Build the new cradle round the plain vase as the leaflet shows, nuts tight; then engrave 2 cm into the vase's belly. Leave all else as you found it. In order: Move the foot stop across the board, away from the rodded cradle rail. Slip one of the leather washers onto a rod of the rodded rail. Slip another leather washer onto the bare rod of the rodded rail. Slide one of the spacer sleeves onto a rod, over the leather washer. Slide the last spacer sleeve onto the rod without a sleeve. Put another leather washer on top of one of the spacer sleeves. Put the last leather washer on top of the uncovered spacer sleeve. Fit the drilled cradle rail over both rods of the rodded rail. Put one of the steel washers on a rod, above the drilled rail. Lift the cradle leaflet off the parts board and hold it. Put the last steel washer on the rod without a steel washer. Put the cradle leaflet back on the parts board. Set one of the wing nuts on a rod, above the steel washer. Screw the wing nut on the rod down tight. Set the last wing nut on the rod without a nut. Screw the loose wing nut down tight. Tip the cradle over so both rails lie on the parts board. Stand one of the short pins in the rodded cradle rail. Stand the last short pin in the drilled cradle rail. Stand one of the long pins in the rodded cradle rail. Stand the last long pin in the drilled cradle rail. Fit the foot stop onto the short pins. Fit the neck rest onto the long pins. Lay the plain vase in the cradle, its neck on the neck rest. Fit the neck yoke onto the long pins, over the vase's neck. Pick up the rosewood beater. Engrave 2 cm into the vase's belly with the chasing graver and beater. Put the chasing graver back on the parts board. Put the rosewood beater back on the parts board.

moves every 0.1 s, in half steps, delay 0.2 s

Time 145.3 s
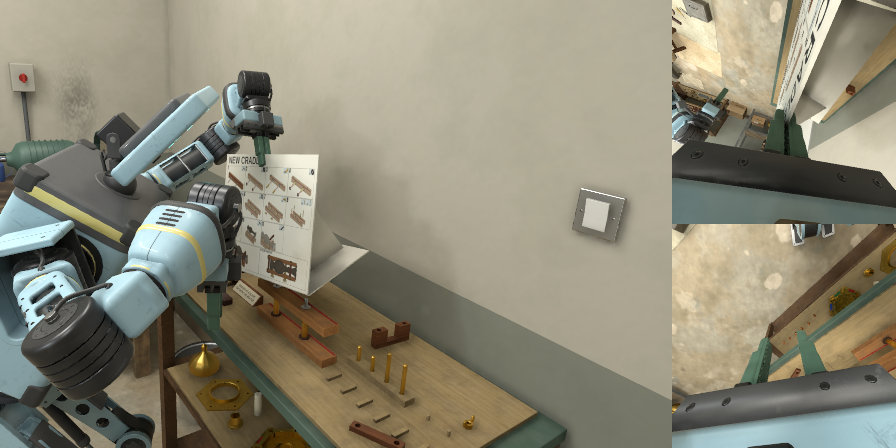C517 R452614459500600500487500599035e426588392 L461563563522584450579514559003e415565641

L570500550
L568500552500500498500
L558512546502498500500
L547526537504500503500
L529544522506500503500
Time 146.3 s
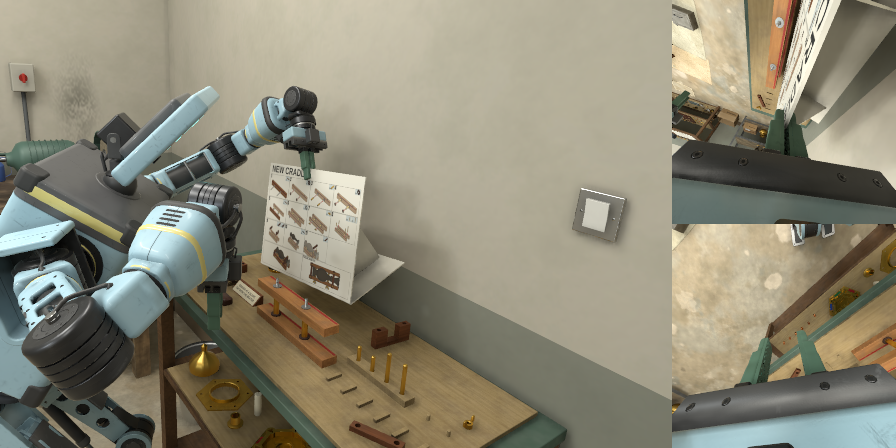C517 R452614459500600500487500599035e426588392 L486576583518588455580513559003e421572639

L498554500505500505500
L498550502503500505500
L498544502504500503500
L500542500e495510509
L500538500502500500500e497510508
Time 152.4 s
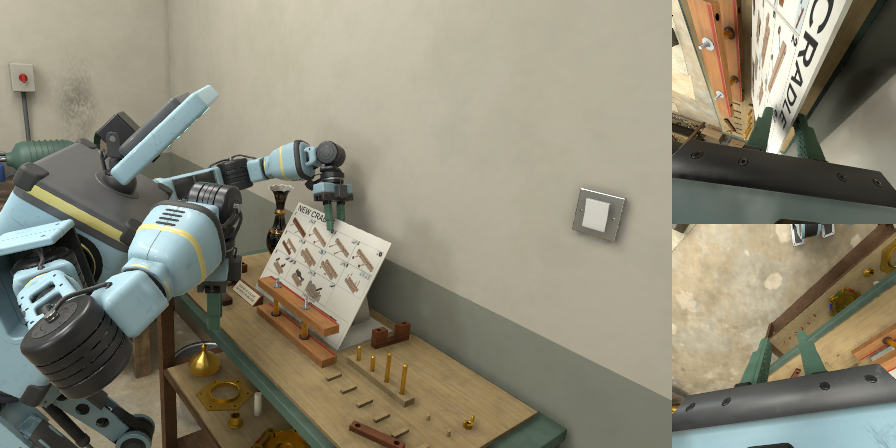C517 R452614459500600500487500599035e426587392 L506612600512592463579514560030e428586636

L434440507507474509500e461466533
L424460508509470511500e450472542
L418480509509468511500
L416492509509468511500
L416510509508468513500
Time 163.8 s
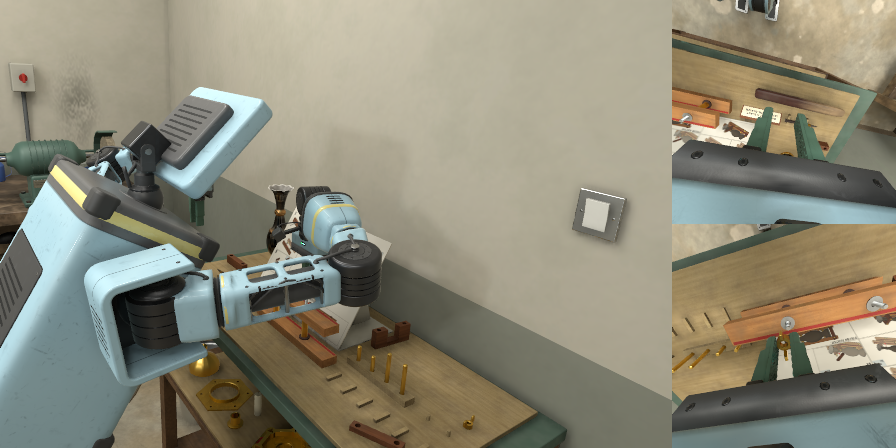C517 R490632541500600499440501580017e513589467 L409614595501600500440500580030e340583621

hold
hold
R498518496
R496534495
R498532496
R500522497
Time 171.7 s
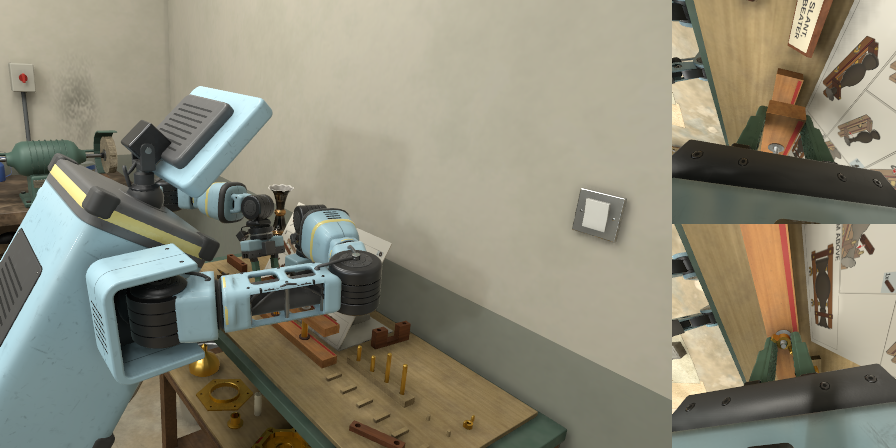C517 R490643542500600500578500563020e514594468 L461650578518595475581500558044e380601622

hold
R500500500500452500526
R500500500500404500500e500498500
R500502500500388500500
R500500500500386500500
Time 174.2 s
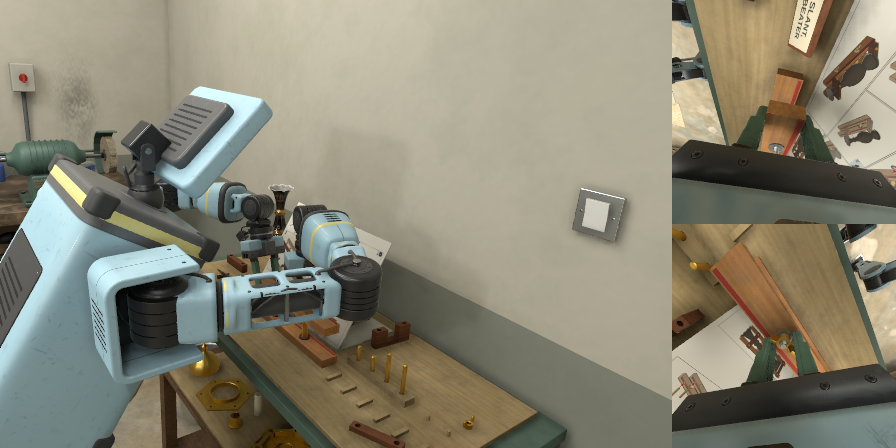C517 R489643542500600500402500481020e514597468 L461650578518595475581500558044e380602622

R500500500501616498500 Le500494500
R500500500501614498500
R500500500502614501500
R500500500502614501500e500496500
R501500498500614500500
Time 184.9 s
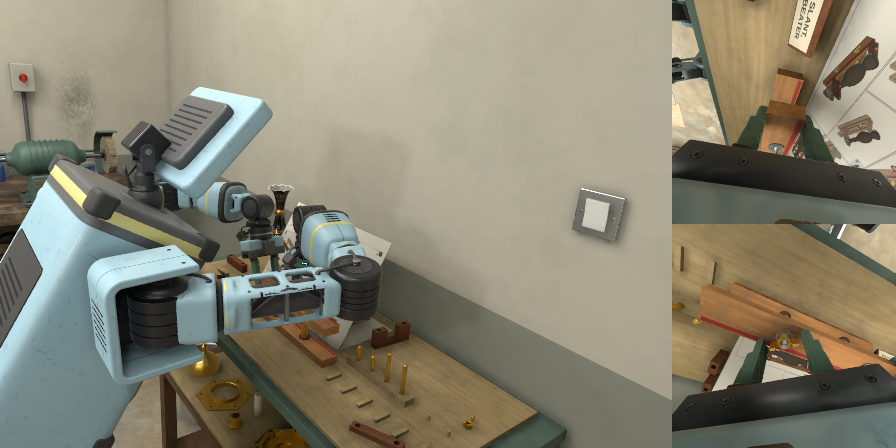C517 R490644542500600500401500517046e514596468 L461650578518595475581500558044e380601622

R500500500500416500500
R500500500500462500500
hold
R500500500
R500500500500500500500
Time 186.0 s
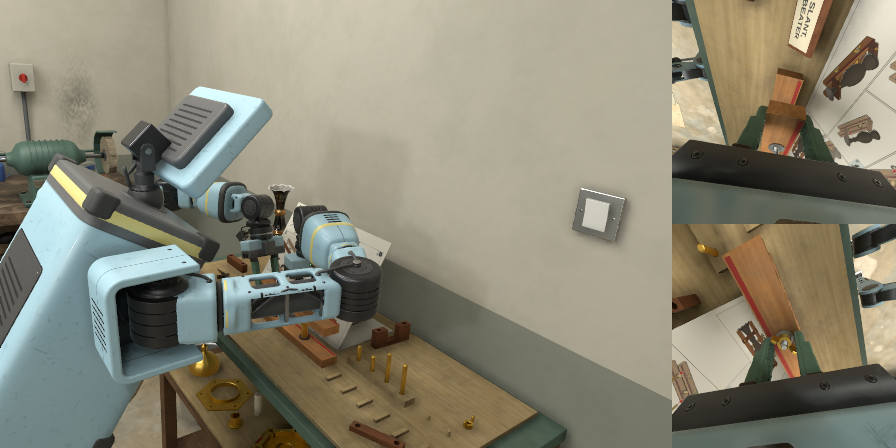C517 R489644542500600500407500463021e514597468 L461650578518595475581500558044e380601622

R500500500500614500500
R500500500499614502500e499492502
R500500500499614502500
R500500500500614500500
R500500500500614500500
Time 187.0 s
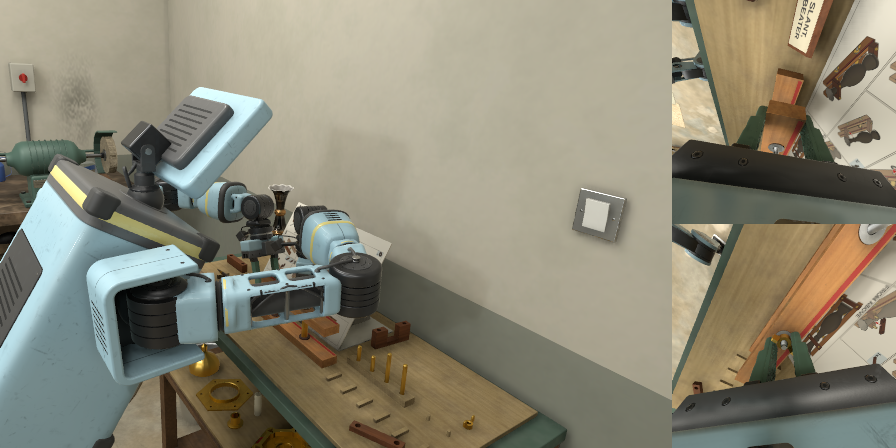C517 R489644542499600500518500598020e514595468 L461650578518595475581500559044e380601622

R500500500500594500500
R500500500500548500500
R500500500500514500500
hold
hold
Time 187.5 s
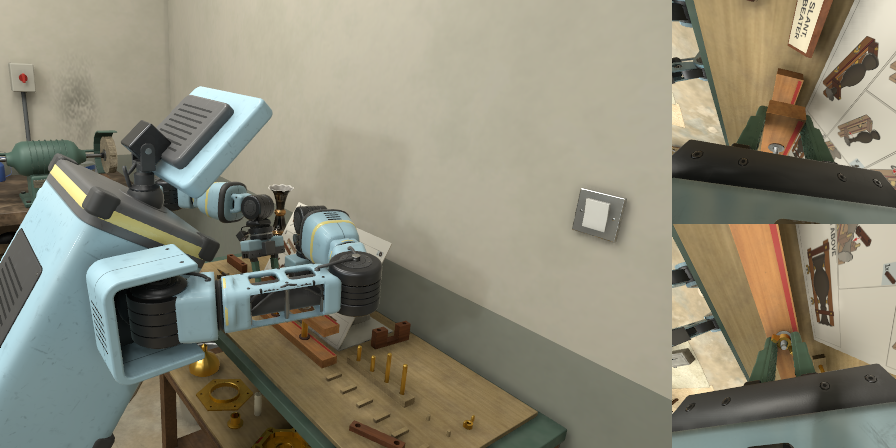C517 R489644542499600500580500560020e514594468 L461650578518595475581500558044e380601622

R500500500500452500526
R500500500500404500500e500500500
R500500500500386500500
R500498500500386500500
R500500500500386500500e500502500
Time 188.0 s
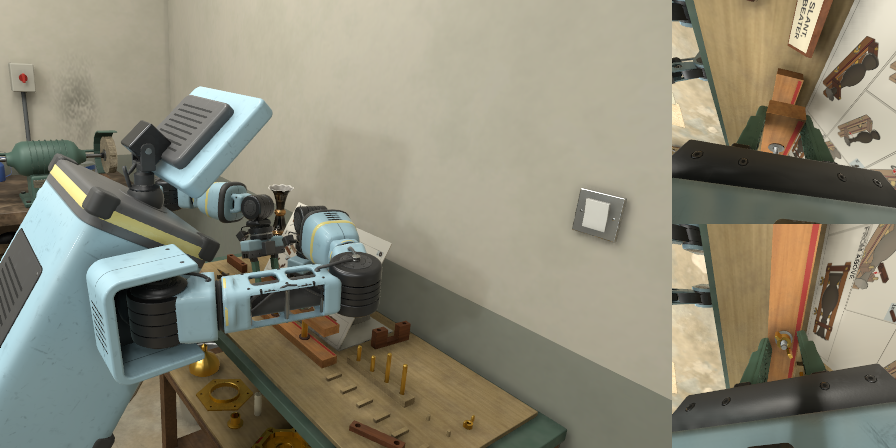C517 R489644542499600500546500589042e514595468 L461650578518595475581500558044e380601622

R500500500502386501500
R500500500502386501500
R500500500500386500500e500502500
R500500500501386498500
R500500500501386498500
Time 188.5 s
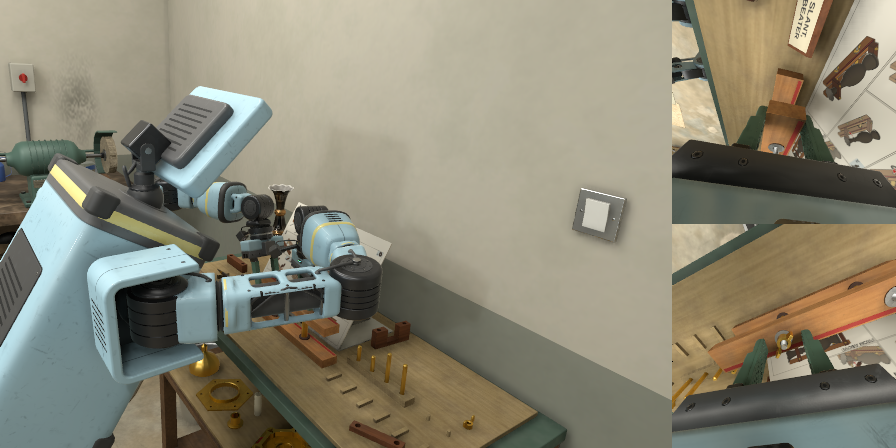C517 R489644542499600500444499583046e514596468 L461650578518595475581500558044e380601622

R500500500500386500500
R500500500500386500500e500498500
R500500500500386500500
R500500500501386498500
R500502500500404500500
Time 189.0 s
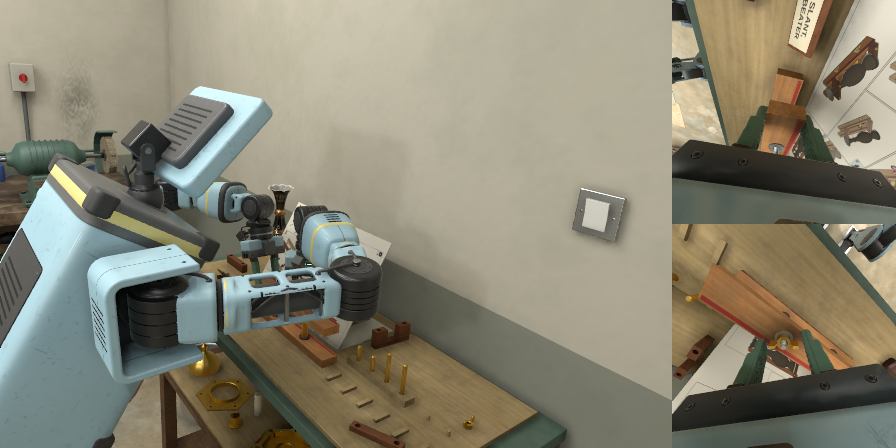C517 R489644542499600500400499491046e514597468 L461650578518595475581500558044e380601622

R500500500500446500500
hold
hold
R500500500500544500474e500494500
R500500500500588500500
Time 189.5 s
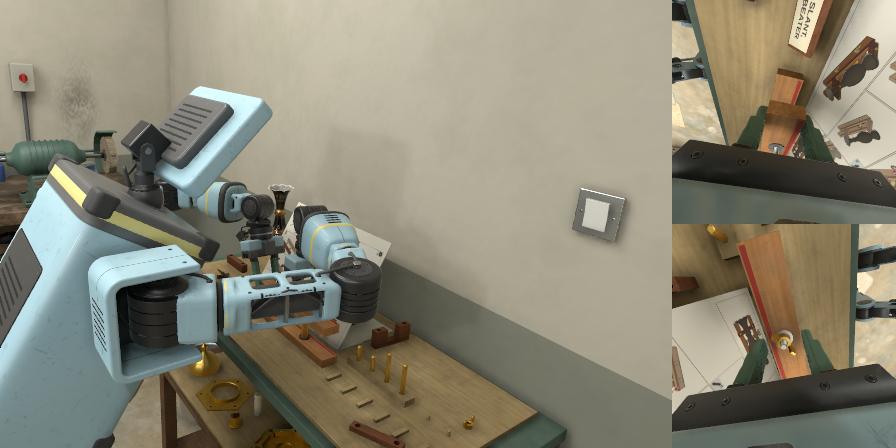C517 R489644542500600500420499440046e514598468 L461650578518595475581500558044e380601622

R501500498500604500500
R501500498500606500500e500496500
R501500498500606500497
R500500500500606500500e499490502
R500500500500604500500
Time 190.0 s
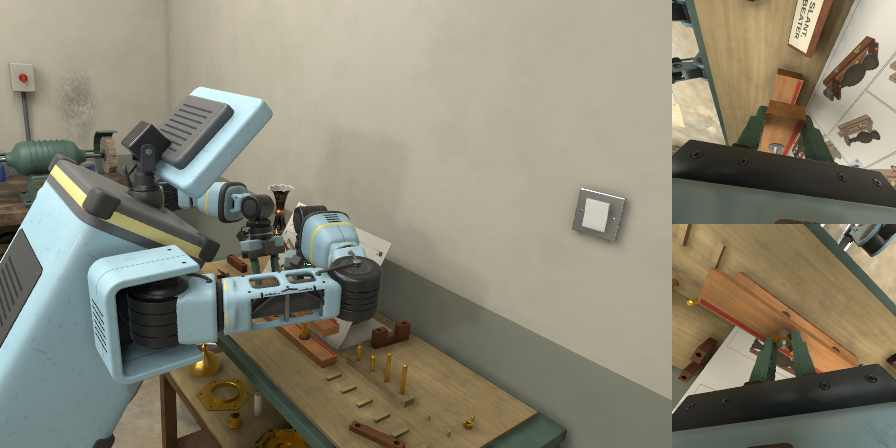C517 R489644542500600500401500516018e514597468 L461650578518595475581500558044e380601622

R500500500500604500500
R500500500499606502500
R500500500499606502500e500494500
R500502500500606500503
R500500500500604500500
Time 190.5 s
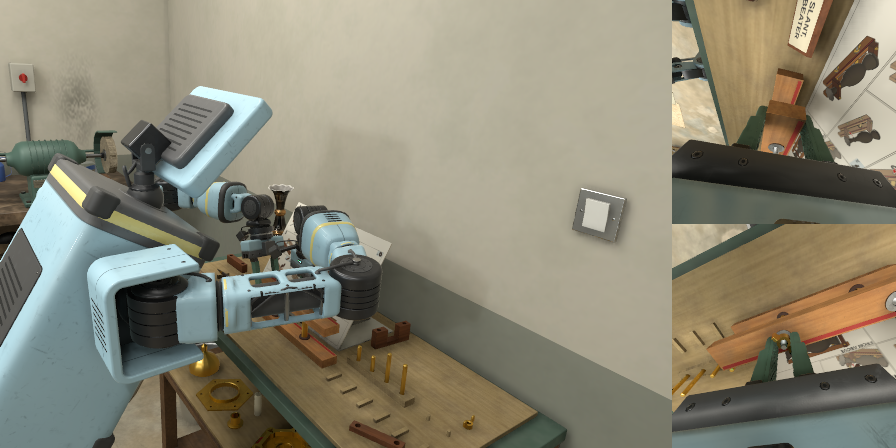C517 R489644542499600500459500591018e514596468 L461650578518595475581500558044e380601622

R500500500500604500500
R500500500500606500497e499490502
R500500500500606500500
R500500500500598500500
R500500500500562500500
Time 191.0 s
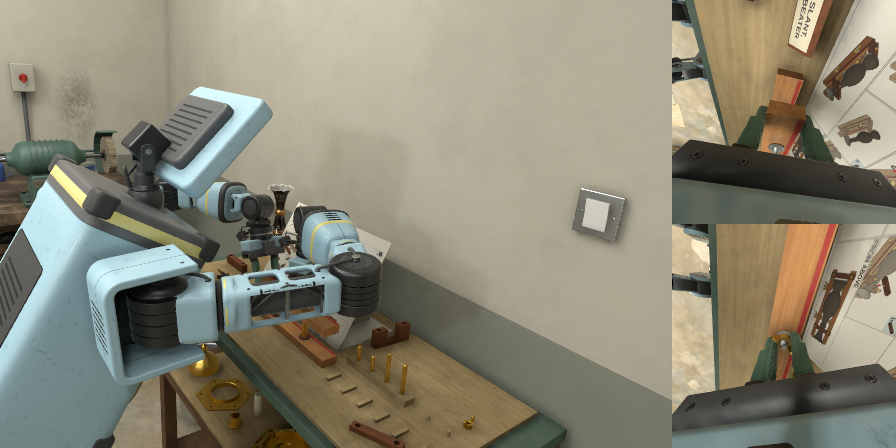C517 R489644542500600500553500585019e514595468 L461650578518595475581500558044e380601622

hold
hold
R500500500500500500500
hold
R500500500500492500527
R500500500500452500500
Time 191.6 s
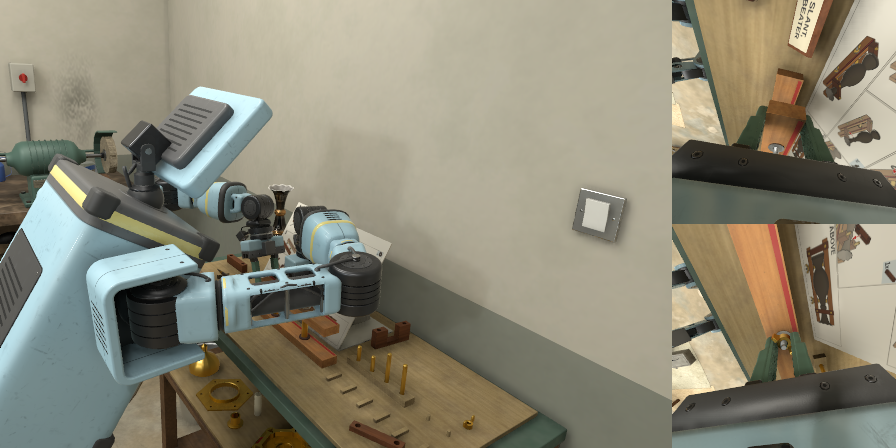C517 R489644542500600500580500560018e514594468 L461650578518595475581500558044e380601622

R500500500500410500500e500500500
R500500500500390500500
R500500500500386500500
R500502500500386500500e500502500
R500500500500386500500
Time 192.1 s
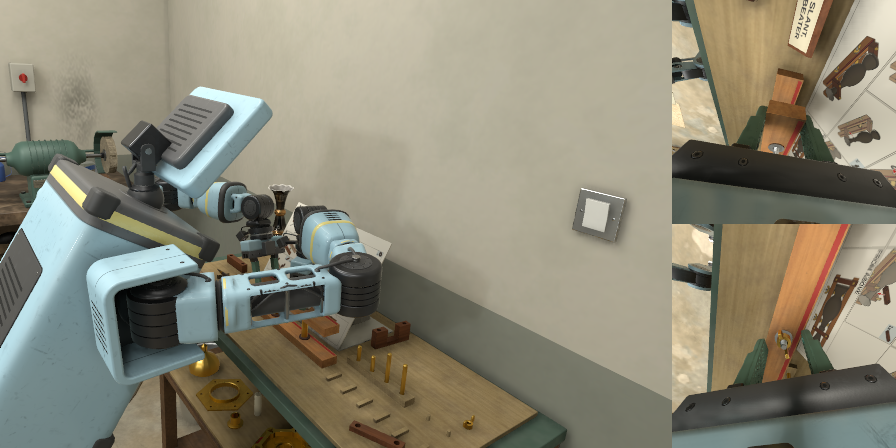C517 R489644542500600500526500596045e514595468 L461650578518595475581500558044e380601622

R500498500500386500500
R500500500500386500500
R500500500501386498500e500500500
R500502500500386500500
R500500500500386500500
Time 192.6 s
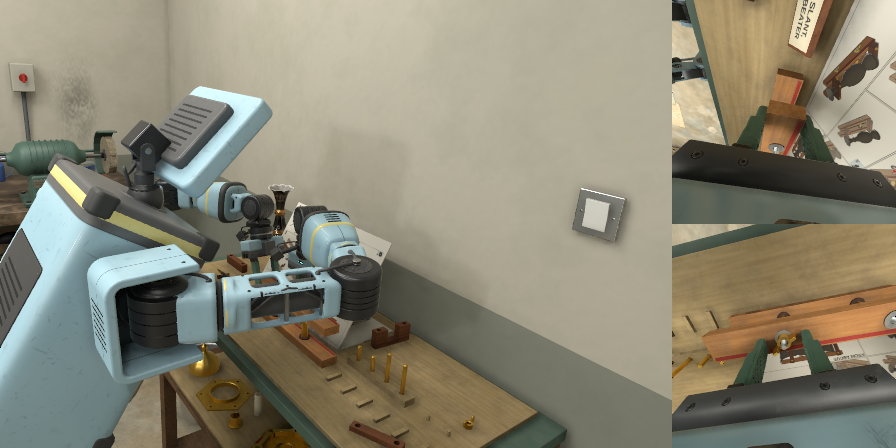C517 R489644542500600500428500570045e514596468 L461650578518595475581500558044e380601622

R500500500500386500500e500502500
R500500500500386500500
R500500500500386500500
R499500502500404500500e500500500
R499500502500446500500
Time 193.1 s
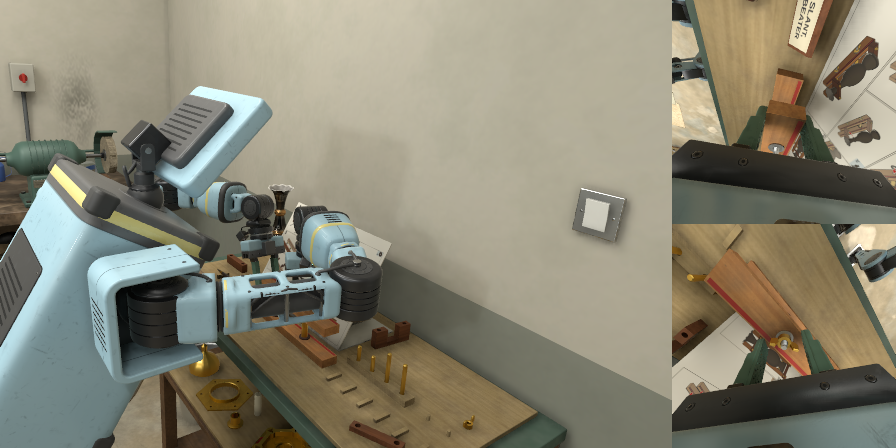C517 R489644542500600500404500471045e514597468 L461650578518595475581500558044e380601622

hold
hold
hold
R500500500500548500474
R501500498500596500500
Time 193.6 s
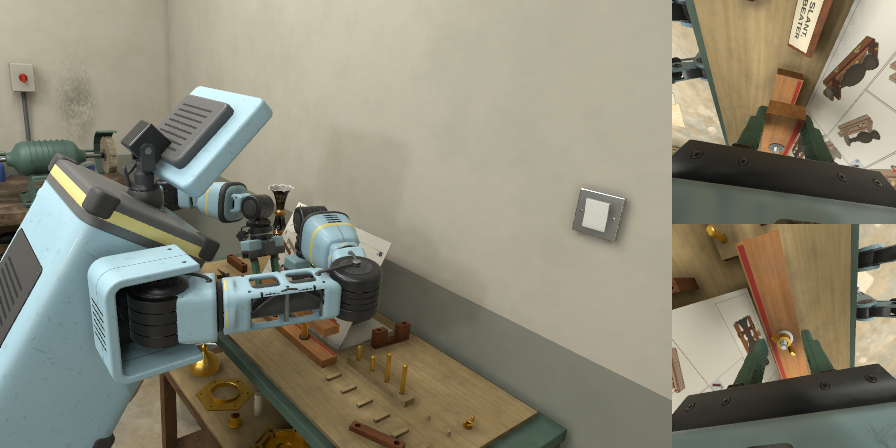C517 R489644542500600500420500440045e514597468 L461650578518595475581500558044e380601622

R501500498500614500500e500494500
R502500501500614500500
R500500500500614500500
R500500500500614500500e500496500
R500500500500614500500
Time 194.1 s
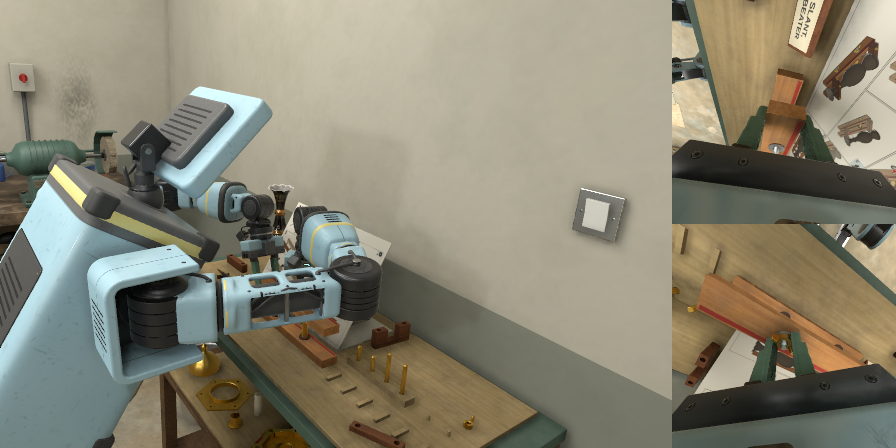C517 R489644542500600500403500523020e514597468 L461650578518595475581500559044e380601622

R500500500500614500500
R500500500500614500500e499492502
R500500500500614500500
R500498500500614500500
R500500500499614502500
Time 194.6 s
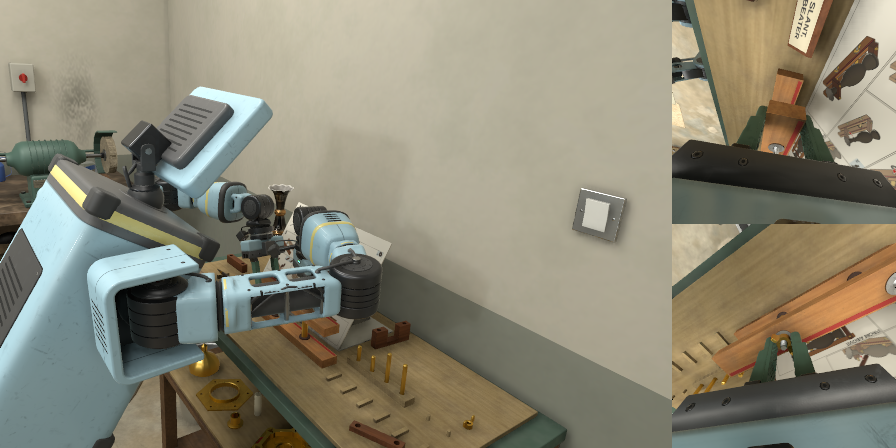C517 R490644542500600500473500596020e514596468 L461650578518595475581500558044e380601622

R500500500500616500500e500494500
R500500500500616500500
R500500500500596500500
R500500500500552500500
R500500500500516500500
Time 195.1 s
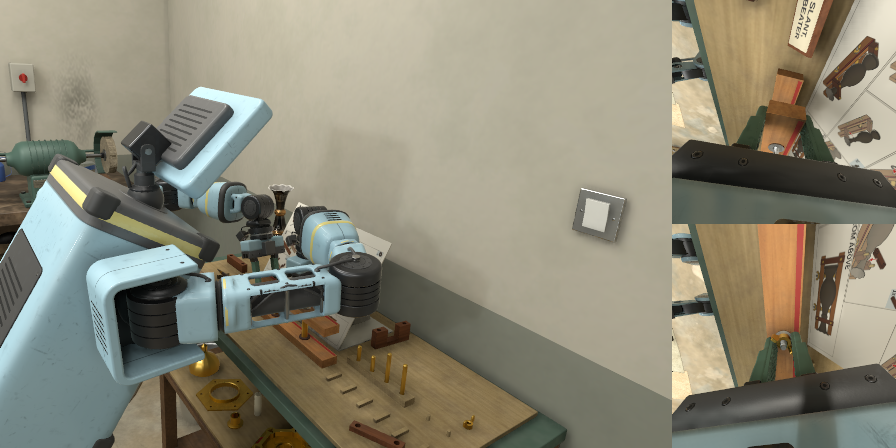C517 R490644542500600499571501570020e514595468 L461650578518595475581500559044e380601622

hold
hold
R500500500500452500526e500498500
R500500500500406500500
R500500500500388500500e500500500
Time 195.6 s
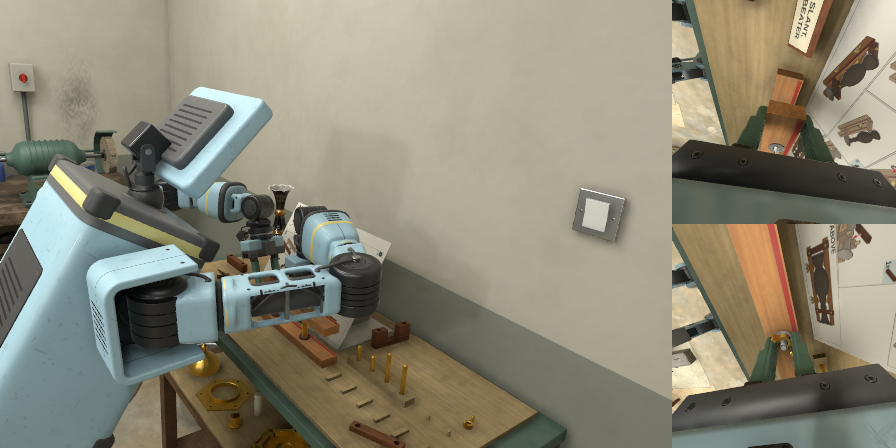C517 R490644542500600499578501563022e514595468 L461650578518595475581500558044e380601622

R500500500500386500500
R500500500500384500500
R499500502499384502500e500504500
R499498502500386500500
R500498500502386501500
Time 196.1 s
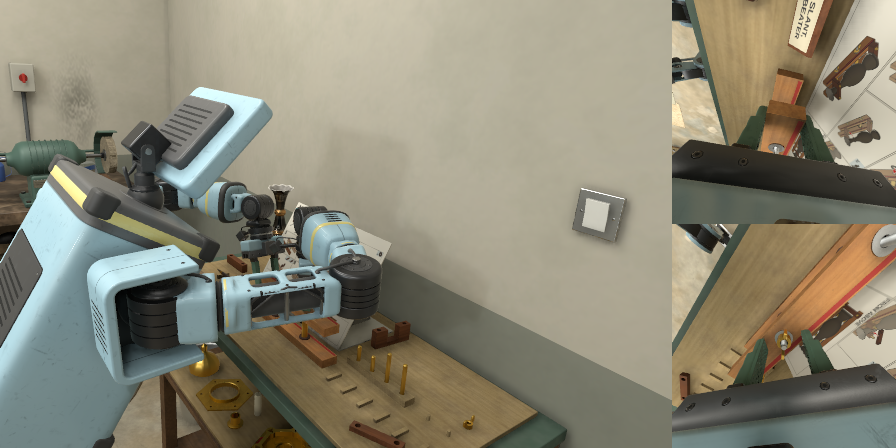C517 R489644542500600499473501596046e514596468 L461650578518595475581500558044e380601622

R501500498500386500500e500500500
R500502500500386500500
R499500502500386500500
R500500500500386500500
R500500500500386500500e500500500
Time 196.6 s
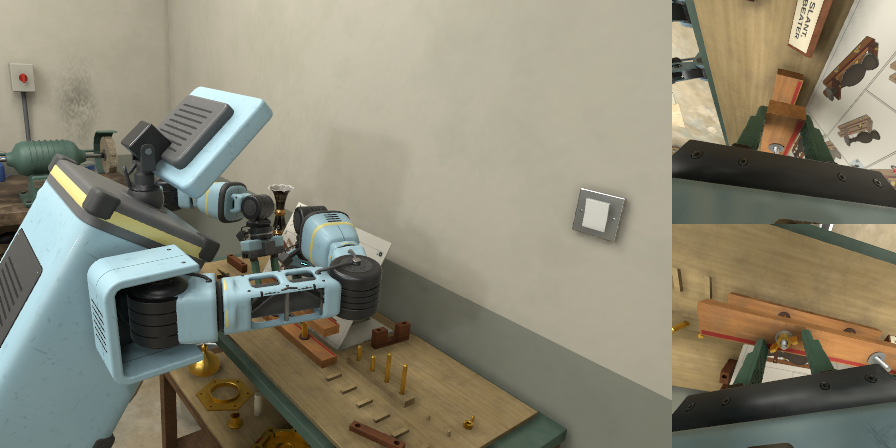C517 R489644542500600499406500533046e514596468 L461650578518595475581500558044e380601622

R500500500500386500500
R500500500500404500500
R500502500500448500500
R500500500500484500500
hold
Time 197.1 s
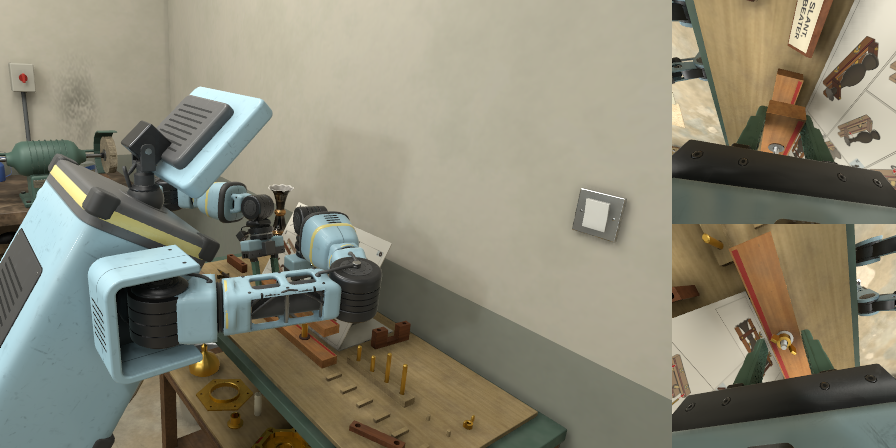C517 R489644542500600499418500442046e514598469 L461650578518595475581500558044e380601622

hold
R500500500500548500474e500494500
R500500500500596500500
R500500500500614500500
R500500500500614500500e501494496
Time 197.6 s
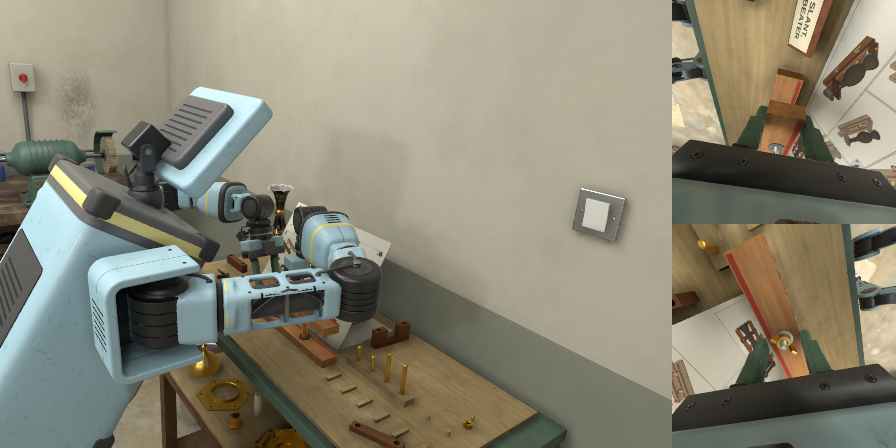C517 R489644542500600499408500461035e514597469 L461650578518595475581500558044e380601622

R500500500500614500500
R500500500500614500500
R500500500500614500500e500496500
R500500500500614500500
R498500499500616500500
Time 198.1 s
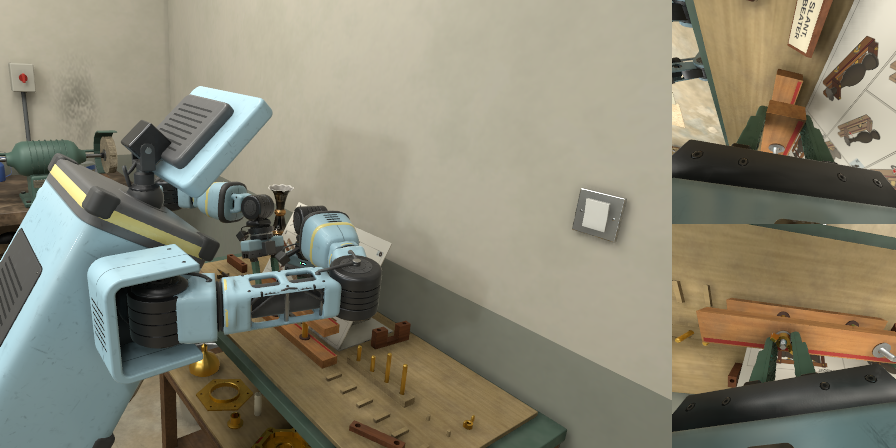C517 R490644542500600500421500561020e514597468 L461650578518595475581500558044e380601622

R498500499500616500500e500496500
R499500502500614500500
R499500502500614500500
R499500502500614500500e501492496
R499500502500614500500
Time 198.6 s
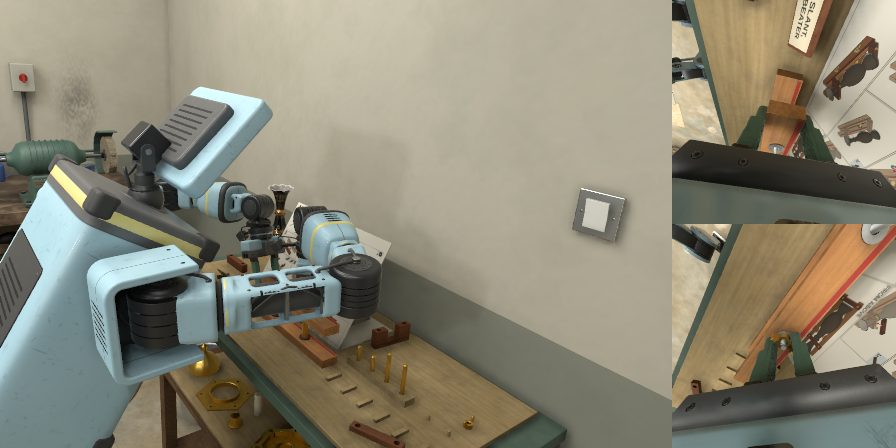C517 R490644542500600499516501599020e514596468 L461650578518595475581500559044e380601622

R499500502501596498500
R499500502502554501500
hold
R499500502500502500500
hold
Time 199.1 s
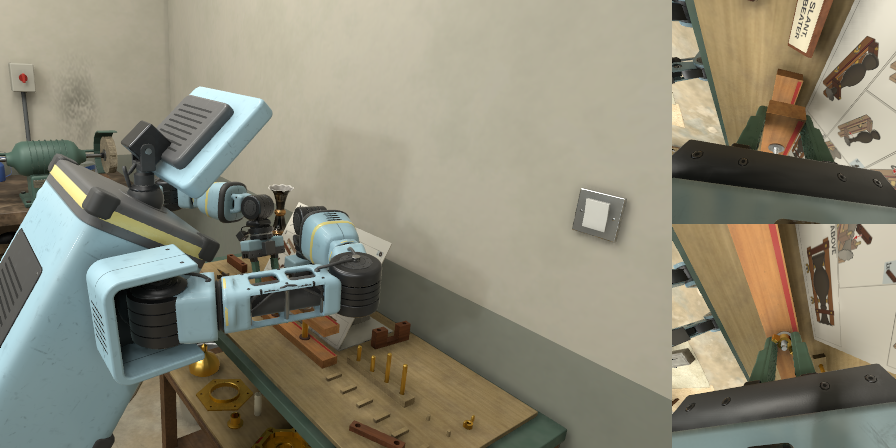C517 R489644542500600500580501559020e514595468 L461650578518595475581500559044e380601622

hold
hold
R502500501500452500526
R502500501500406500500e500500500
R500500500500390500500
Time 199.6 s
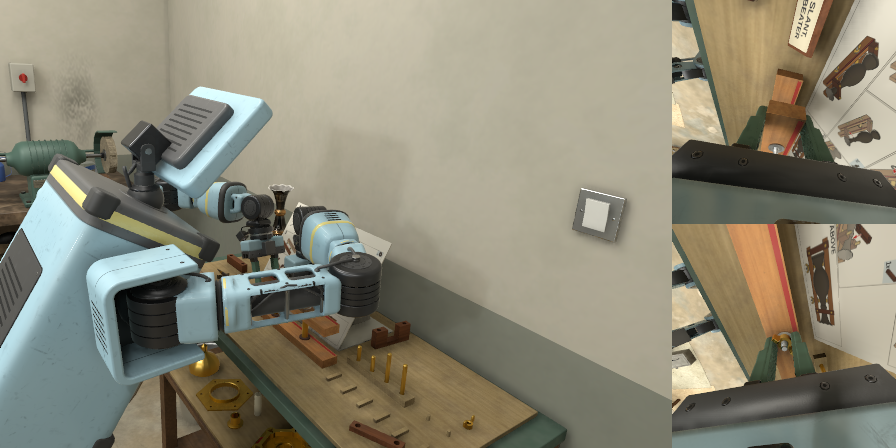C517 R489644542500600500578500563021e514595468 L461650578518595475581500559044e380601622

R500500500502390501500
R500502500500388500500e500504500
R500500500500388500500
R500498500500388500500
R500500500500388500500e500500500
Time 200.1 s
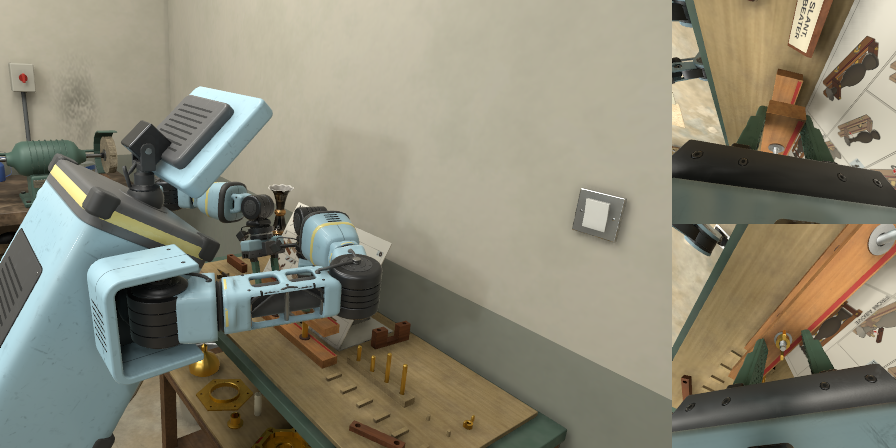C517 R489644542500600500486500599046e514596468 L461650578518595475581500558044e380601622

R500502500500388500500
R500500500499388502500
R500500500499388502500
R500500500500388500500e500500500
R500500500500388500500
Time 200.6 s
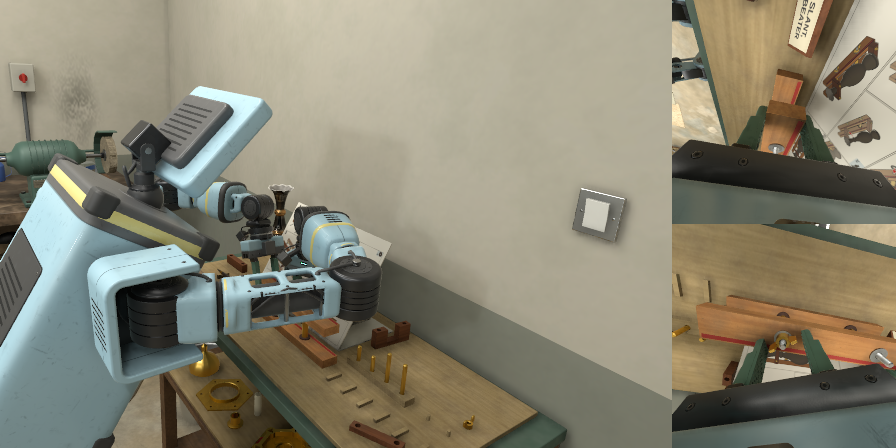C517 R489644542499600499407499538046e514597468 L461650578518595475581500558044e380601622

R500500500500388500500
R500502500500388500500e500500500
R500500500500396500500
R500498500500436500500
R500500500500476500500
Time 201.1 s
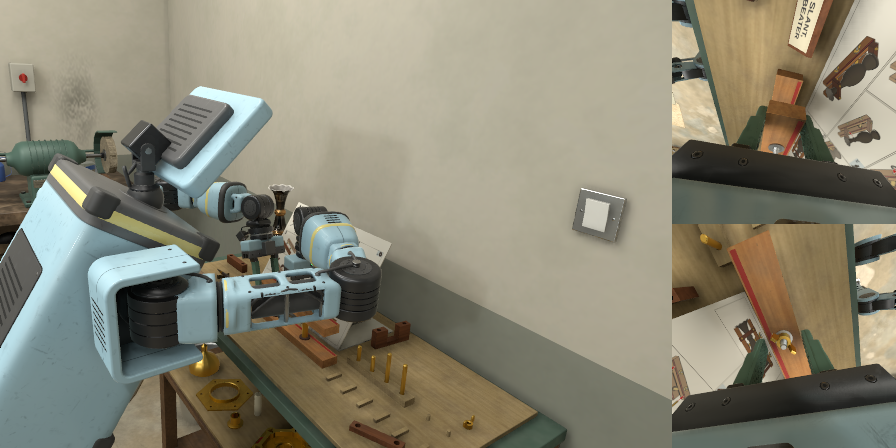C517 R489645542500600499421499439046e514597469 L461650578518595475581500559044e380601622

hold
hold
R500500500500502500460
R500500500500502500460
R500500500500500500460
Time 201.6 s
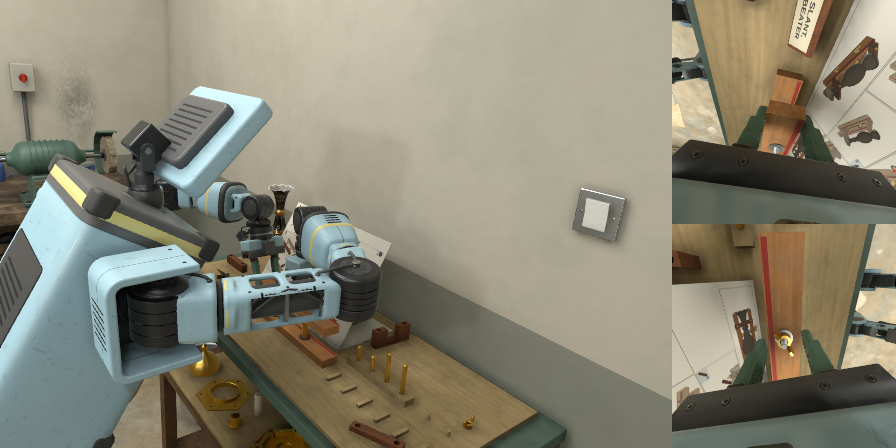C517 R489644542500600499434499425046e513598469 L461650578518595475581500559044e380601622

R500500500500500500468
hold
hold
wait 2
R500500500500506500500
R500500500500534500500
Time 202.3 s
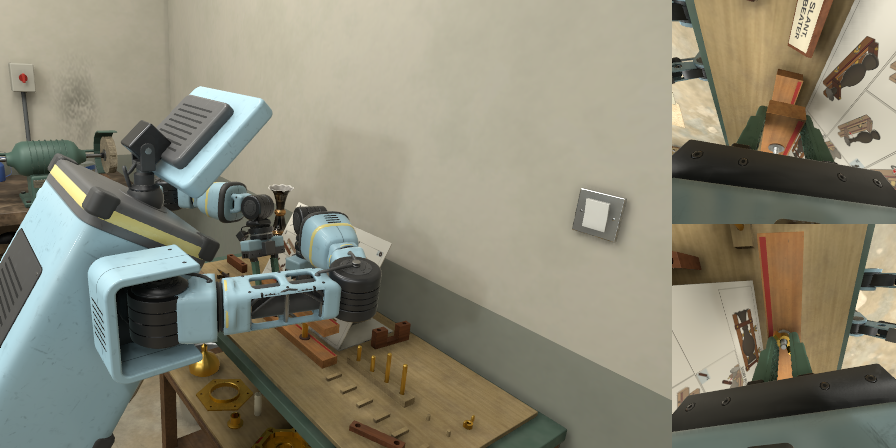C517 R489644542500600499434499425016e513598469 L461650578518595475581500559044e380601622

R500500500500564500500
R500500500500578500500e500494500
R501500498500580500500
R501500498500582500500
R500500500500582500500
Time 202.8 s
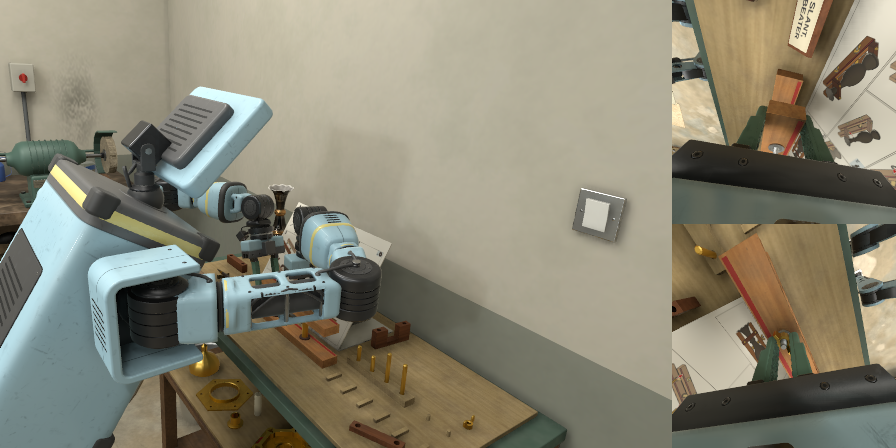C517 R489644542500600499407499463016e514597469 L461650578518595475581500558044e380601622

R500500500500582500500e500496500
R498500499500580497500
R498500499500580497500
R500500500500582500500
R500500500500582500500e500496500
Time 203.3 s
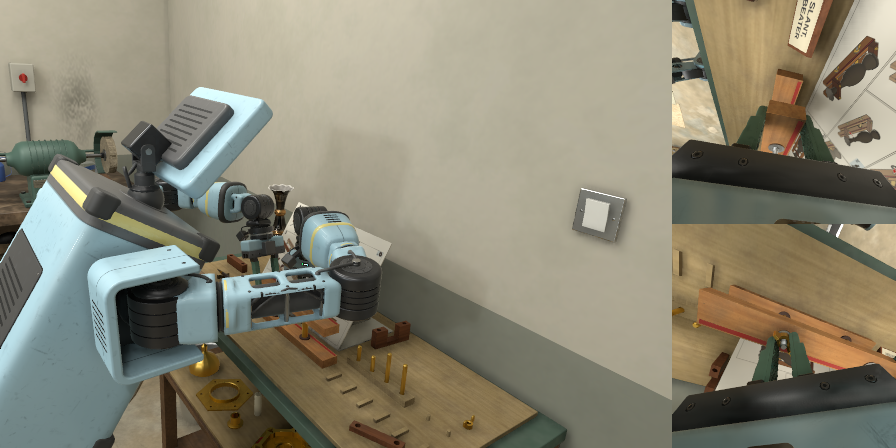C517 R490644542500600499407501538016e514597469 L461650578518595475581500558044e380601622

R498500499500582500500
R498500499500580500500
R497500500500580500500e499492502
R497500500498582499500
R497500500498582499500
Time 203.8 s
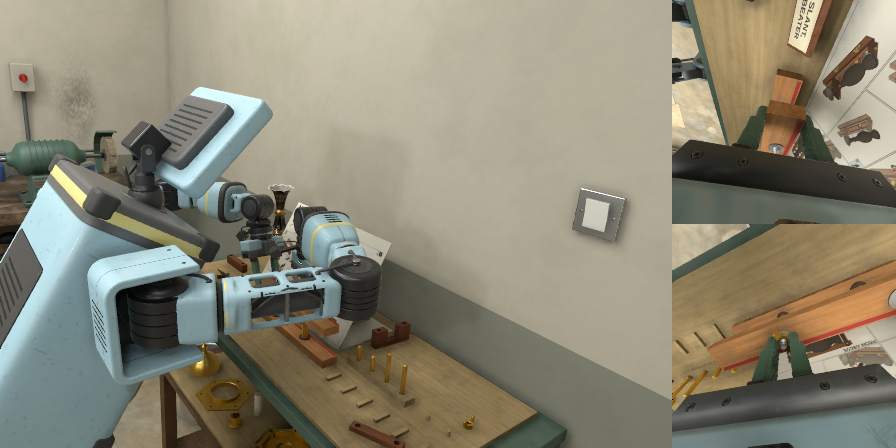C517 R490645541500600499459501591016e514597468 L461650578518595475581500558044e380601622

R497500500500582500500
R497500500501582498500
R498500503501582498500e500496500
R498500503500582500500
R498500503500582500500
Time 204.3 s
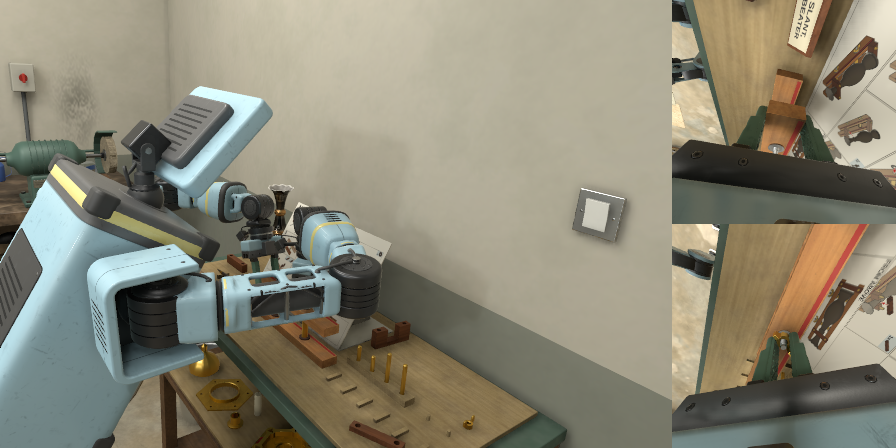C517 R490645541501600498533501594016e514596468 L461650578518595475581500558044e380601622

R498500503501576498500
R498500503503548500500e499492502
hold
hold
hold
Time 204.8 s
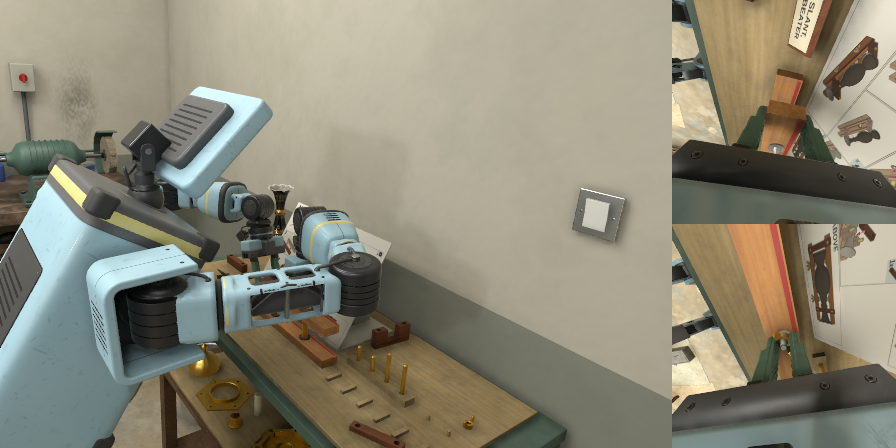C517 R490645541500600498580501560016e514595468 L461650578518595475581500558044e380601622

R500500500500500500500
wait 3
R498500503502454501530
R498500503500408503500
R498500503500390503500e498500506
R500500503499388502500
R502498501499388502500
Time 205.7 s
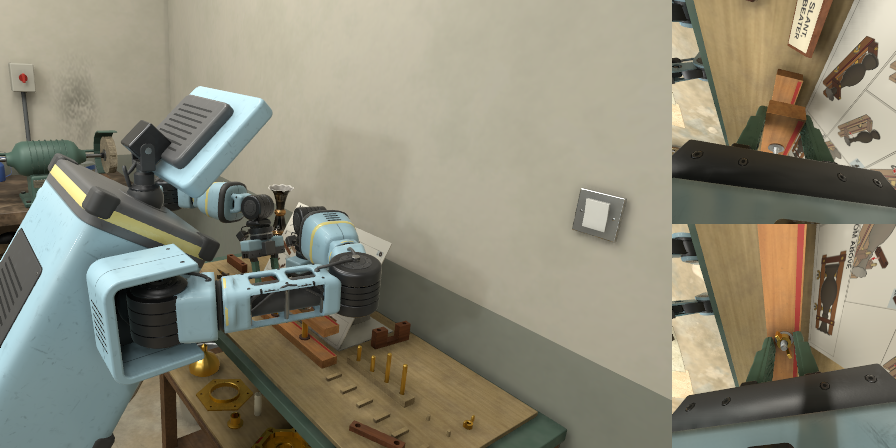C517 R489645541500600499556501583032e514595469 L461650578518595475581500558044e380601622

R500500500500388503500
R500500500500388503500e500500500
R500500500499388502500
R500500500499388502500
R500500500500388503500
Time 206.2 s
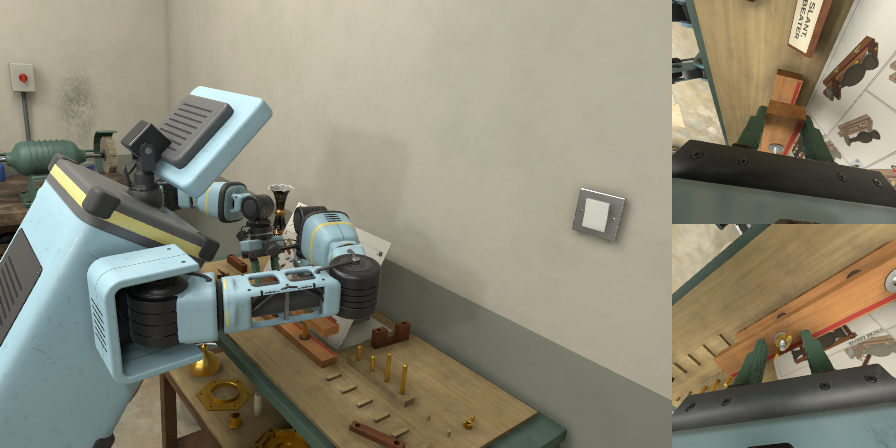C517 R489645542499600498457502590046e513596469 L461650578518595475581500558044e380601622

R500500500500388503500e500500500
R500500500500388500500
R500500500500388500500
R500502500499388502500
R499500502499388502500e500500500
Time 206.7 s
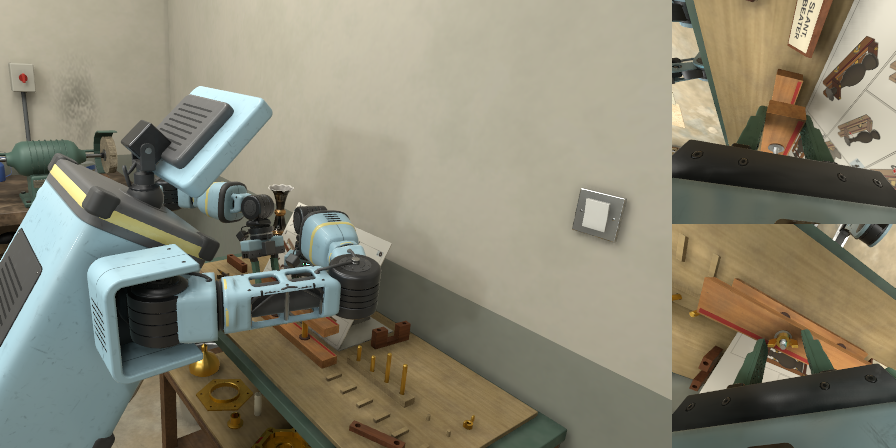C517 R489644542500600498400500507046e513597469 L461650578518595475581500558044e380601622

R499500502500396503500
R500500500499436502500
R500500500500478500500
R499498502500496500500
R500500500
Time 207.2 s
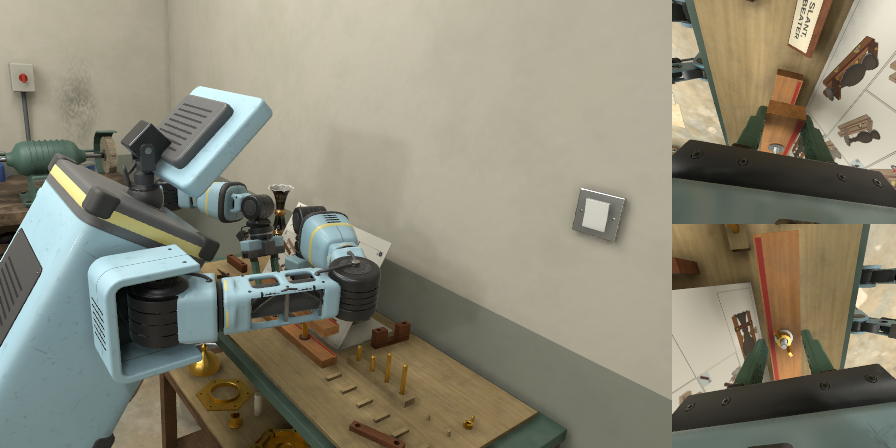C517 R489645542500600497432498426046e513598470 L461650578518595475581500558044e380601622

hold
R500500500500500500460
R500500500500500500460
R500500500500500500460
R500500500500500500472
